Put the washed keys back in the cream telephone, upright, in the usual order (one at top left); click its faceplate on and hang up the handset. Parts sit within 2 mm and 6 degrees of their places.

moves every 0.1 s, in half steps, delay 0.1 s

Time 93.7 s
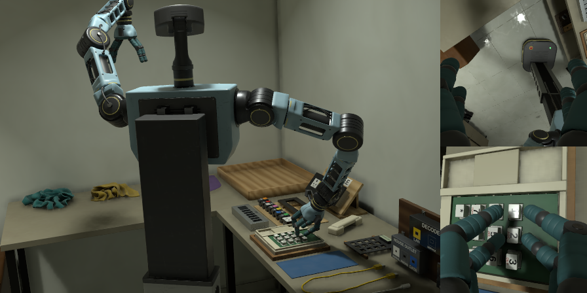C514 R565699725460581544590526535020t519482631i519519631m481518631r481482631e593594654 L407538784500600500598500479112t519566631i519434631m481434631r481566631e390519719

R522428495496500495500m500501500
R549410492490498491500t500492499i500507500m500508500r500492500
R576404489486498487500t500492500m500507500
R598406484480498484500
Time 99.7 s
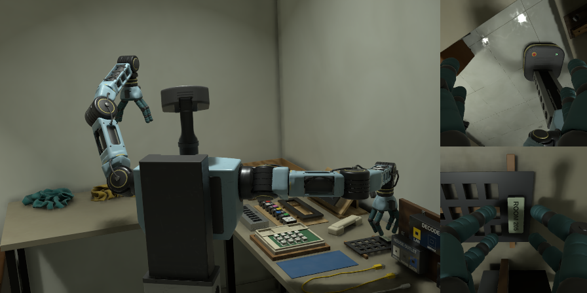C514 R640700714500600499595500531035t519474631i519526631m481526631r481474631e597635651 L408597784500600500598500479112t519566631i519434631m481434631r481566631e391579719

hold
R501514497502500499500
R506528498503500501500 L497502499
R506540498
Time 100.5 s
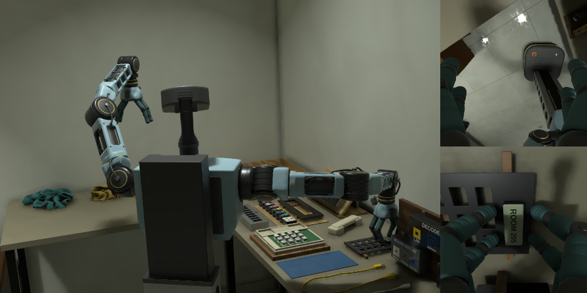C514 R640707714500600500595500531035t519474631i519526631m481526631r481474631e597636652 L408597784500600500598500479112t519566631i519434631m481434631r481566631e390579719

Rt500506500i500494500m500494500r500505500
Rt500512500i500488500m500488500r500511500
Rt500512500i500488500m500488500r500511500
Rt500505500i500495500m500494500r500509500
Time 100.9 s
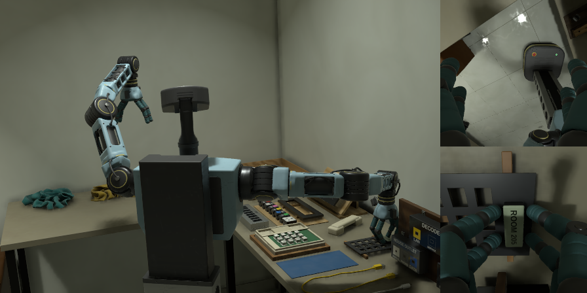C514 R640707714500600501595500531019t519483632i519518631m481519632r481481631e597637652 L408597784500600500598500479112t519566631i519434631m481434631r481566631e390579719

Rm500498499r500501500
Rt500509496i500486494m500488495r500511496
Rt500517492i500474487m500476488r500522489
Rt500522489i500467482m500469483r500530484
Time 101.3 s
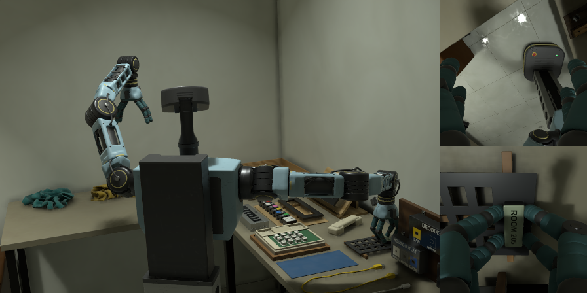C514 R640707714500600501595500531017t519484631i519517631m481517631r481483631e597637652 L408597784500600500598500479112t519566631i519434631m481434631r481566631e390579719

Rt500520490m500470484
Rr500528485
hold
hold
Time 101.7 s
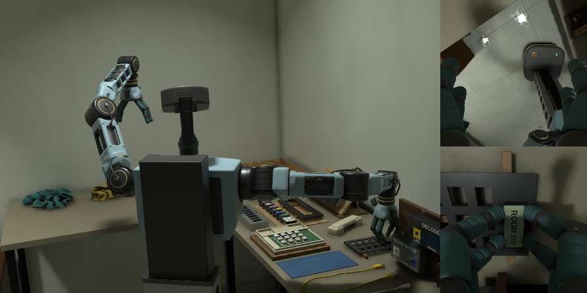C514 R640707714500600501595500531015t519485630i519517631m481516631r481484630e597637652 L408597784500600500598500479112t519566631i519434631m481434631r481566631e390579719

R497482499
R495464498
R477440501
R452428505
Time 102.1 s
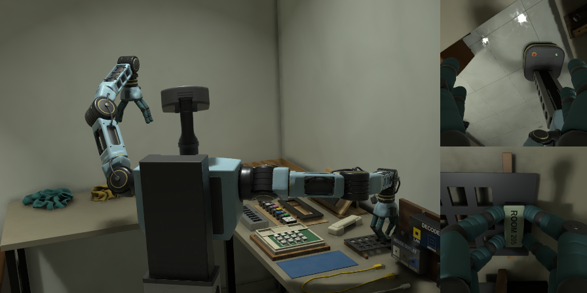C514 R640704714500600501595500531015t519485630i519517631m481516631r481484630e597636652 L408597784500600500598500479112t519566631i519434631m481434631r481566631e390579719

R411438512
R379458517
R354480521
R344492523
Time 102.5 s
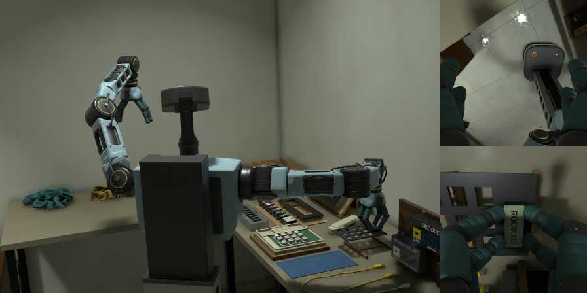C514 R624695717501600501595499531015t519485630i519517631m481516631r481484630e596631645 L408597784500600500598500479112t519566631i519434631m481434631r481566631e390579719

R340498522
R340498522
R339500521
R342500522
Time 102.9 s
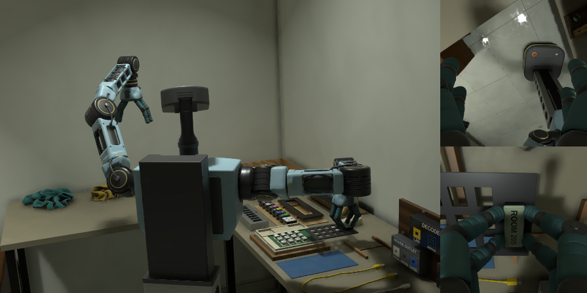C514 R598695721501600501595499531015t519485630i519517631m481516631r481484630e596630644 L408597784500600500598500479112t519566631i519434631m481434631r481566631e390579719

R348504521
R363506519
R395512514
R428518509
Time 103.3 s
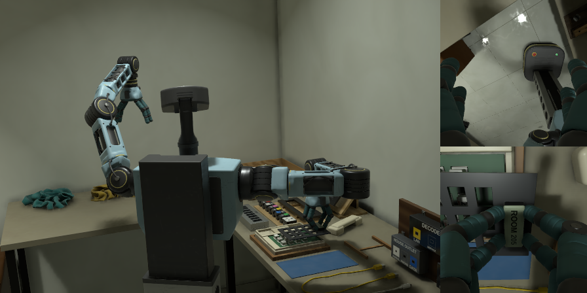C514 R578696724501600501595499531015t519485630i519517631m481516631r481484630e597633649 L407597784500600500598500479112t519566631i519434631m481434631r481566631e390579719

R460516504
hold
hold
hold
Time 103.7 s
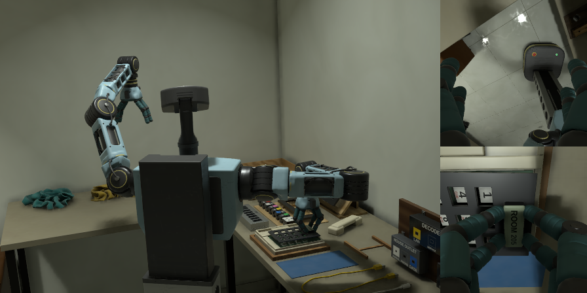C514 R571698725500600501595500531015t519485630i519517631m481516631r481484630e597636653 L407597784500600500598500479112t519566631i519434631m481434631r481566631e390579719

hold
R499498498
hold
R501498497
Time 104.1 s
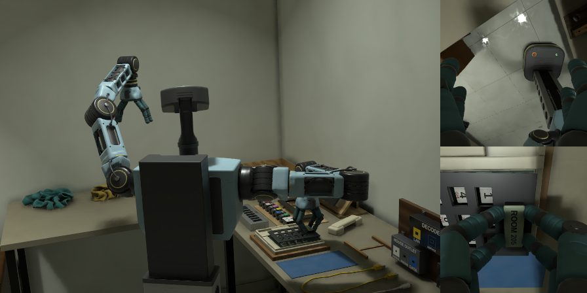C514 R571698725500600501595500531015t519485630i519517631m481516631r481484630e597636653 L407597784500600500598500479112t519566631i519434631m481434631r481566631e390579719

hold
hold
hold
R501500497499498498500
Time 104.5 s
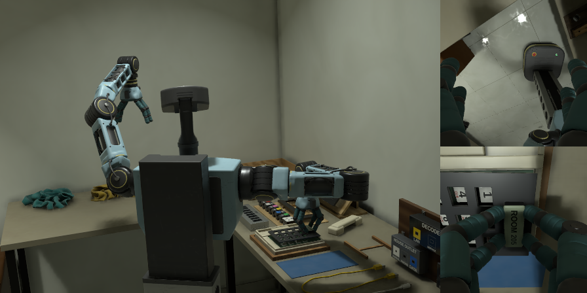C514 R571698725500600501595500531015t519485630i519517631m481516631r481484630e597636652 L407597784500600500598500479112t519566631i519434631m481434631r481566631e390579719

R500502500501496497500
R500506500
R499508498
R499510498
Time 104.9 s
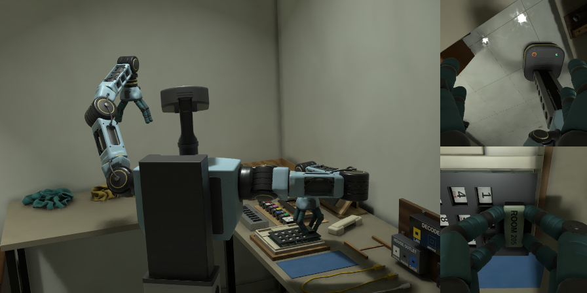C514 R572699725501600501595499533015t519485630i519517631m481516631r481484630e597636653 L407597784500600500598500479112t519566631i519434631m481434631r481566631e390579719

R499510498
R499510498
R499510498t500514494i500475487m500478490r500522489
Rt500505498i500491497m500492497r500508497
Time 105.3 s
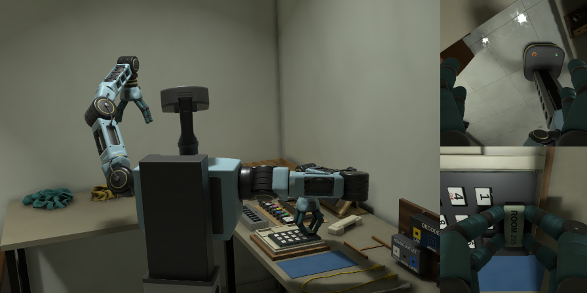C514 R572701725501600501594499533015t519485630i519517631m481516631r481484630e597637653 L407597784500600500598500479112t519566631i519434631m481434631r481566631e390579719

Rt500499500i500501500m500501500r500499500
Rt500497500i500503500m500503500r500497500
Rt500496500i500504500m500504500r500496500
Ri500503500
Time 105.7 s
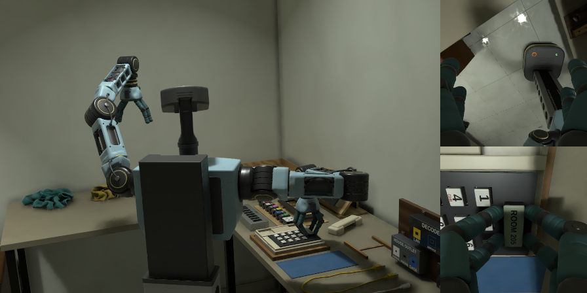C514 R572701725501600501595499533022t519481630i519520631m481519631r481481631e597637653 L407597784500600500598500479112t519566631i519434631m481434631r481566631e390579719

Rm500503500r500499500
Rt500498500i500502500r500499500
Rm500502500r500499500
hold
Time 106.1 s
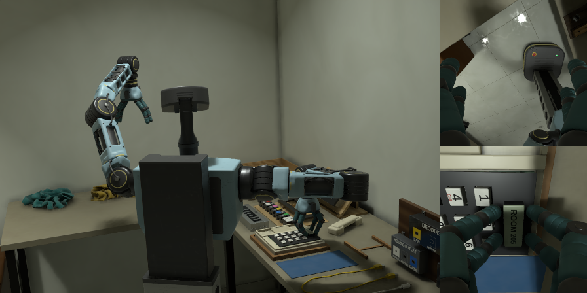C514 R572701725501600501595499533026t519479630i519522631m481522631r481479631e597637653 L407597784500600500598500479112t519566631i519434631m481434631r481566631e390579719

hold
R497484499t500498501
R497470497500494500500t500492501i500506500m500506500r500493500
R490464496500474500500t500480500i500518500m500518500r500481500
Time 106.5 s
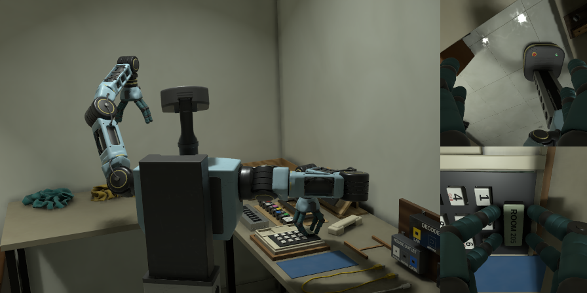C514 R572699725501600501594499533030t519476631i519523631m481523631r481477631e597637653 L407597784500600500598500479112t519566631i519434631m481434631r481566631e390579719

R484470494500450500500t500473500i500527500m500527500r500473500
R477480492500430500500r500477500
R474488489500418500500
R471492488500410500500
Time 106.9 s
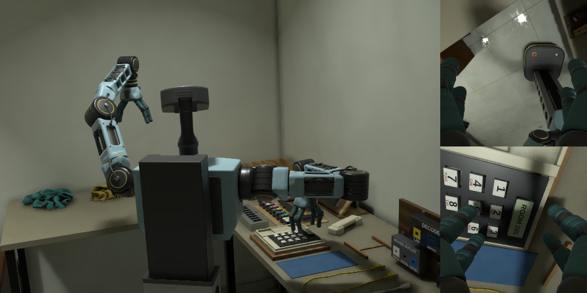C514 R569696724501600501578499562081t519451631i519548631m481548631r481452631e597636652 L407597784500600500598500479112t519566631i519434631m481434631r481566631e390579719

R469496489498408501500t500499500
R469498489498408501500
R470500491498408501500
R469500489500408500500
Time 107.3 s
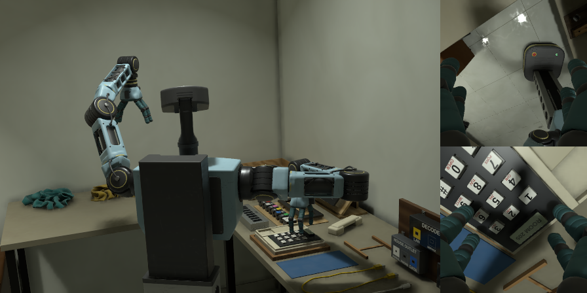C514 R564695723500600501543499590084t519450631i519550631m481550631r481450631e597636653 L407597784500600500598500479112t519566631i519434631m481434631r481566631e390579719

R471502488500408500500
R471504488500412500500
R474508489497420499500
R480514493497438499500
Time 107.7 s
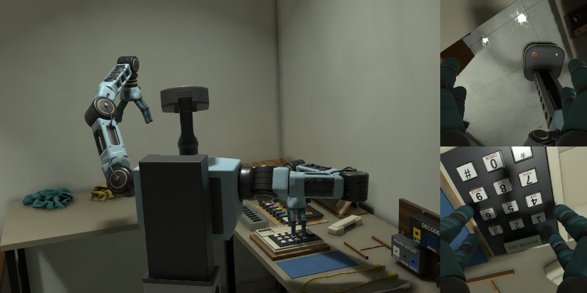C514 R559696721500600501488499599084t519450631i519550631m481550631r481450631e597637654 L407597784500600500598500479112t519566631i519434631m481434631r481566631e390579719

R485518496500458500500
R492516497500478500500
R497508497500490500500
hold
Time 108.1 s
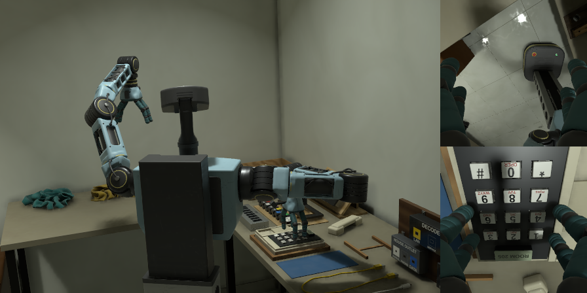C514 R558698721500600500470500595084t519450631i519550631m481550631r481450631e597639655 L407598784500600500598500479112t519566631i519434631m481434631r481566631e390579719

hold
hold
R498510496
R498520496
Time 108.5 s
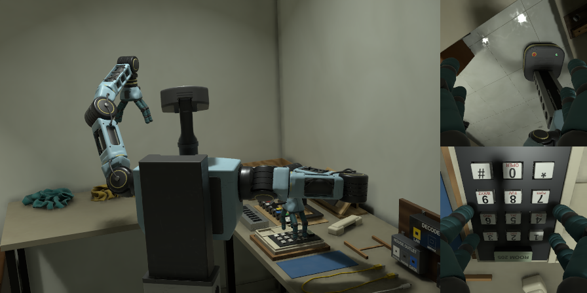C514 R558699721500600500469500595084t519450631i519550631m481550631r481450631e597639655 L407597784500600500598500479112t519566631i519434631m481434631r481566631e390579719

R498526496
R499526498
R499522498
R499522498
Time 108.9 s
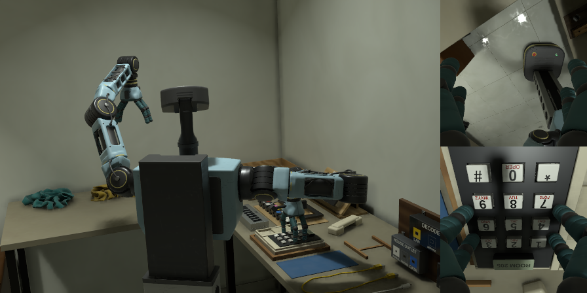C514 R557702720500600500469500595084t519449631i519550631m481550631r481450631e596640655 L407597784500600500598500479112t519566631i519434631m481434631r481566631e390579719

R499526498t500501500
R501530497
hold
R501528497500500500500
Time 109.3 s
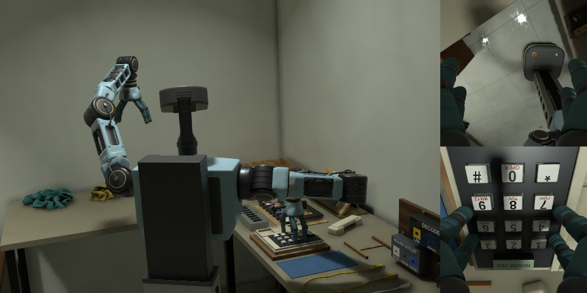C514 R557702720500600500469500595084t518449630i519550631m481550631r481450630e596640655 L407598784500600500598500479112t519566631i519434631m481434631r481566631e391579719

R501520497r500500501
R501510497m500501501
R501498497t500502501
R501488497i500500501
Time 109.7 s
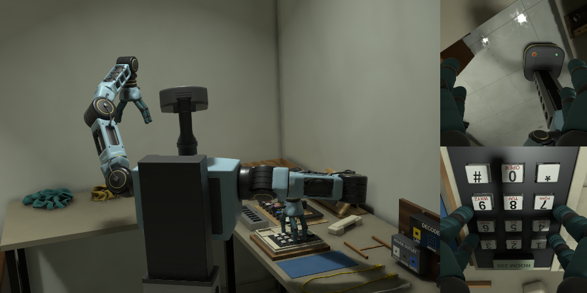C514 R557702720500600500469500595084t518450631i519550631m481550631r481450631e596640655 L407598784500600500598500479112t519566631i519434631m481434631r481566631e391579719

R501480497r500500501
R499474498
R498478496t500499500m500499500r500501500
hold
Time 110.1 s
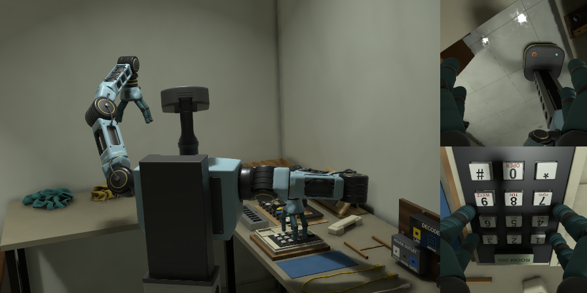C514 R557699720500600500469500595083t518451631i519550631m481551631r481450632e597639655 L407597784500600500598500479112t519566631i519434631m481434631r481566631e390579719

hold
hold
Rr500499500
hold
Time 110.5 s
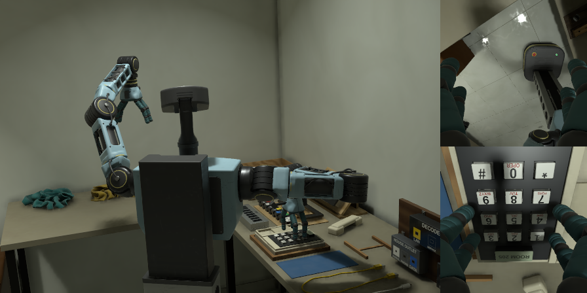C514 R558699720500600500469500595083t518450631i519550631m481550631r481451631e597639655 L407597784500600500598500479112t519566631i519434631m481434631r481566631e390579719

R500490500
R503476501500498500500
R523464514501492502500t500511500i500489500m500489500r500511500
R556462535499484503500
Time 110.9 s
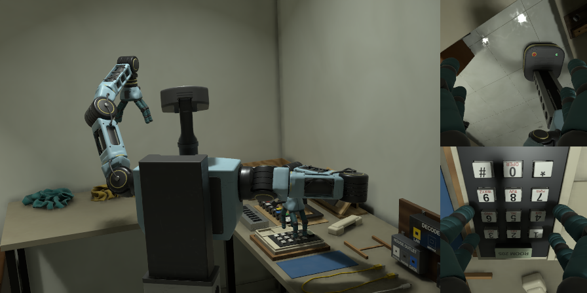C514 R558697721500600500469500595083t518450631i519550631m481550631r481450632e597638655 L407597784500600500598500479112t519566631i519434631m481434631r481566631e390579719

R592470557500476504500t500511500i500489500m500489500e500498515
R616482572498468505500t500500499i500500499m500499500r500500499e499504533
R630492581498464505500t500507499i500490499m500490499r500510499
R638498585497462503500t500504500i500496500m500496500r500504500
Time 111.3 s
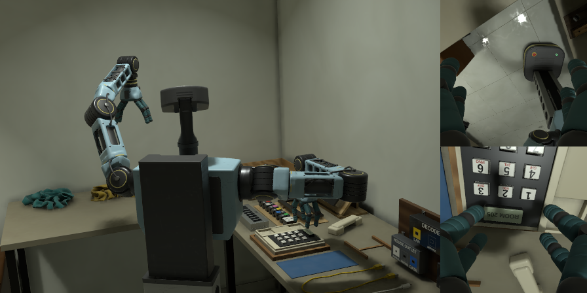C514 R575692732496600499454500589062t518461631i519540631m481539631r481460631e597638658 L407597784500600500598500479112t519566631i519434631m481434631r481566631e390579719

R636500584497462503500i500495500r500505500
R629502578498464501500t500508499i500489498m500489498r500511498
R608506565498468501500t500499500i500499500m500499500r500501500
R579512549500476500500t500498500i500501500m500501500r500499500
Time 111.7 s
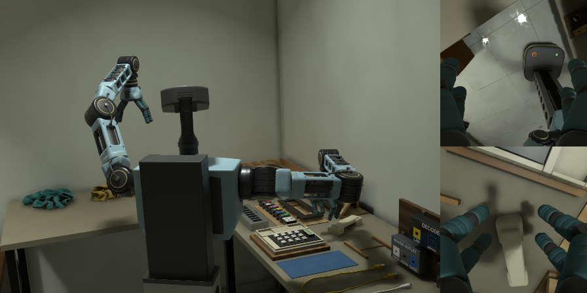C514 R596692745494600496437499577045t518469631i519530630m481530631r481469630e594642671 L408597784500600500598500479112t519566631i519434631m481434631r481566631e390579719

R549512529
R524508516501492497500t500499500
R510504504
Ri500501500
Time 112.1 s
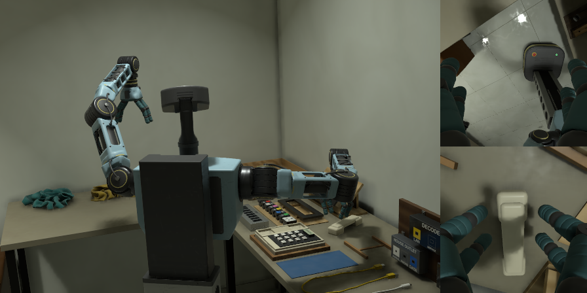C514 R603694749494600495432500573053t518465631i519534631m481534631r481465631e593643676 L407597784500600500598500479112t519566631i519434631m481434631r481566631e390579719

hold
hold
R507504506
R518508516503500497500
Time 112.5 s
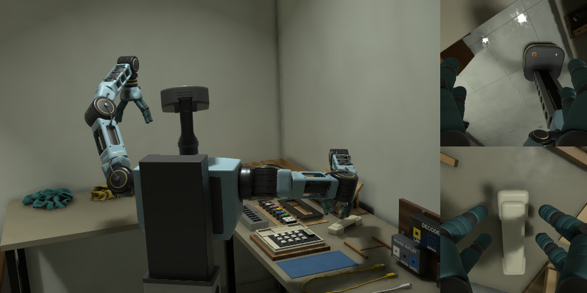C514 R603694749495600495431500573053t518465631i519535631m481535631r481465631e593643676 L407597784500600500598500479112t519566631i519434631m481434631r481566631e390579719

R533518532506500493500
R547526545508500492500
R550540546508500492500
R544550542508500492500
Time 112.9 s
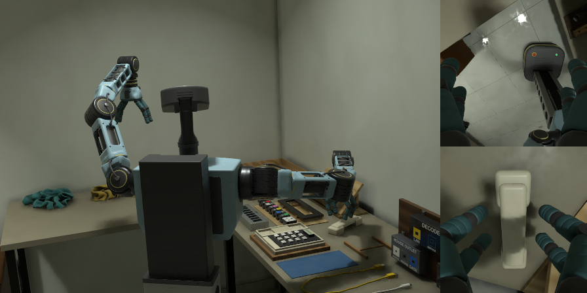C514 R610698755497600498432500573053t518465631i519535631m481535631r481465631e590645682 L407597784500600500598500479112t519566631i519434631m481434631r481566631e390579719

R528552525
R514546512
R505530502
hold
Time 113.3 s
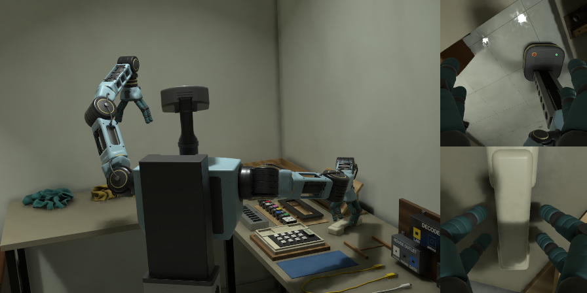C514 R614706759500600500431500573053t518465631i519535631m481535631r481465631e587647686 L407597784500600500598500479112t519566631i519434631m481434631r481566631e390579719

hold
Rt500506500i500494500m500494500r500506500
Rt500512500i500488500m500488500r500512500
Rt500512500i500488500m500488500r500512500
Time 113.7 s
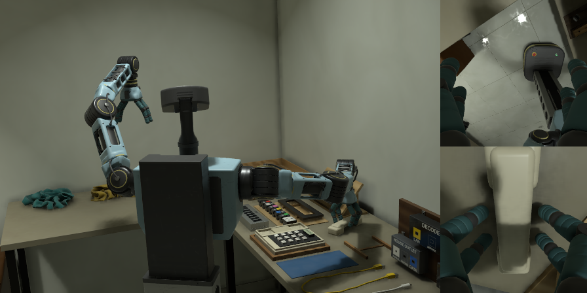C514 R614707759500600500431500573048t518468631i519533631m481533631r481467631e587647687 L407597784500600500598500479112t519566631i519434631m481434631r481566631e390579719

Rt500512500i500488500m500488500r500512500
Rt500502499i500497499m500496499r500503499
Rt500507497i500488496m500487496r500511496
Rt500513495i500478492m500478492r500520492
